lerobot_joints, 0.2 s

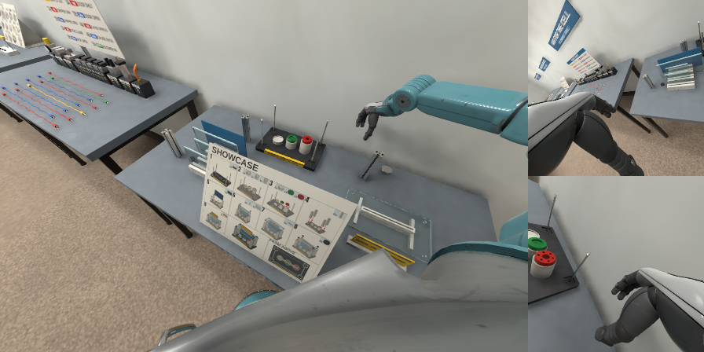R joints 90 78 -98 82 68 -45 40, 519 -571 968, 0 0 -100, 91 -41 0, 63, tips 15 8 125, 24 85 126, 6 86 125. L joints 67 70 -18 118 78 -105 34, 423 377 1213, 0 0 -100, -100 0 0, 96, tips 15 12 123, 21 -106 124, 4 -106 125. Torso joints 341. Base. Head -20 52. Camera 127 -26 1390, 58 -21 -79, -34 -94 0
{"right_j1.pos": 90.4, "right_j2.pos": 78.0, "right_j3.pos": -98.2, "right_j4.pos": 81.6, "right_j5.pos": 67.5, "right_j6.pos": -45.4, "right_j7.pos": 39.7, "right_grip.pos": 65, "right_thumb_x.pos": 15.4, "right_thumb_y.pos": 7.7, "right_thumb_z.pos": 124.5, "right_index_x.pos": 24.2, "right_index_y.pos": 85.4, "right_index_z.pos": 125.7, "right_middle_x.pos": 6.1, "right_middle_y.pos": 85.5, "right_middle_z.pos": 125.4, "left_j1.pos": 67.4, "left_j2.pos": 70.2, "left_j3.pos": -18.5, "left_j4.pos": 118.3, "left_j5.pos": 77.5, "left_j6.pos": -104.8, "left_j7.pos": 34.1, "left_grip.pos": 100, "left_thumb_x.pos": 15.2, "left_thumb_y.pos": 12.0, "left_thumb_z.pos": 123.1, "left_index_x.pos": 21.2, "left_index_y.pos": -105.7, "left_index_z.pos": 124.2, "left_middle_x.pos": 4.1, "left_middle_y.pos": -106.2, "left_middle_z.pos": 125.3, "t1.pos": 340.7, "forward.pos": 0.0, "left.pos": 0.0, "turn_left.pos": 0.0, "pan.pos": -19.9, "tilt.pos": 51.9}

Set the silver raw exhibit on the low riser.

{"right_j1.pos": 88.5, "right_j2.pos": 83.6, "right_j3.pos": -97.6, "right_j4.pos": 79.3, "right_j5.pos": 75.0, "right_j6.pos": -41.1, "right_j7.pos": 27.7, "right_grip.pos": 65, "right_thumb_x.pos": 15.5, "right_thumb_y.pos": 7.8, "right_thumb_z.pos": 124.6, "right_index_x.pos": 24.2, "right_index_y.pos": 86.0, "right_index_z.pos": 125.6, "right_middle_x.pos": 6.0, "right_middle_y.pos": 86.2, "right_middle_z.pos": 125.4, "left_j1.pos": 67.4, "left_j2.pos": 70.2, "left_j3.pos": -18.5, "left_j4.pos": 118.3, "left_j5.pos": 77.4, "left_j6.pos": -104.8, "left_j7.pos": 34.1, "left_grip.pos": 100, "left_thumb_x.pos": 15.2, "left_thumb_y.pos": 12.0, "left_thumb_z.pos": 123.1, "left_index_x.pos": 21.2, "left_index_y.pos": -105.7, "left_index_z.pos": 124.2, "left_middle_x.pos": 4.1, "left_middle_y.pos": -106.2, "left_middle_z.pos": 125.3, "t1.pos": 340.7, "forward.pos": 0.0, "left.pos": 0.1, "turn_left.pos": 0.0, "pan.pos": -19.8, "tilt.pos": 51.9}
